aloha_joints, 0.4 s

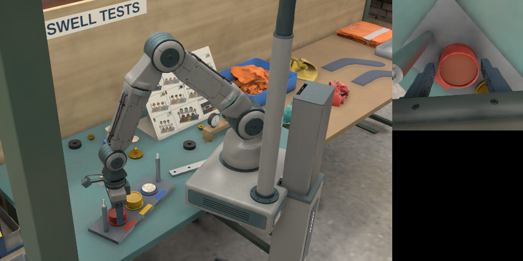R joints -47 41 4 116 -7 23 8, 345 347 885, 0 0 -100, 75 -66 0, 68. Torso joints 601. Base. Camera -439 1325 1967, 39 -76 -53, -88 -47 2
[-0.825, 0.710, 0.073, 2.028, -0.125, 0.409, 0.148, 0.62, 0.601, 0.000, 0.000, 0.000]

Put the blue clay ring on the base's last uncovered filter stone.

[-0.820, 0.692, 0.076, 2.032, -0.123, 0.423, 0.145, 0.62, 0.601, 0.000, 0.000, 0.000]
